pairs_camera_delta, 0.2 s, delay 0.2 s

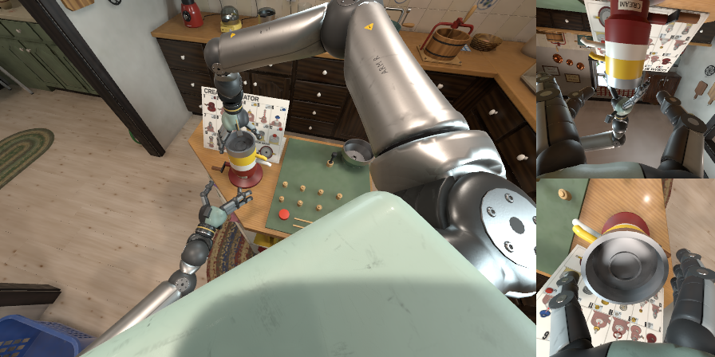R -111 -144 700, 0 54 84, -94 29 -18, 126, tips 0 -79 143, 23 77 145, 0 77 145, -23 77 145. L -159 35 655, 25 -82 52, -97 -21 14, 93, tips 0 56 145, 23 -99 132, 0 -54 146, -23 -99 133. Base. Head -29 57. Camera 741, 0 -54 -84

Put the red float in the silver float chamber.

R: position x=+1 y=-17 z=-27 thumb thumb_x=+0 thumb_y=+0 thumb_z=+0 index index_x=+0 index_y=+0 index_z=+0 middle middle_x=+0 middle_y=+0 middle_z=+0 ring ring_x=+0 ring_y=-1 ring_z=+0 | L: position x=+0 y=+0 z=+0 grip=-1 thumb thumb_x=+0 thumb_y=+0 thumb_z=+0 index index_x=+0 index_y=-4 index_z=-4 middle middle_x=+0 middle_y=-1 middle_z=+0 ring ring_x=+0 ring_y=-4 ring_z=-4 | base forward=+0 left=+0 turn_left=+0.0
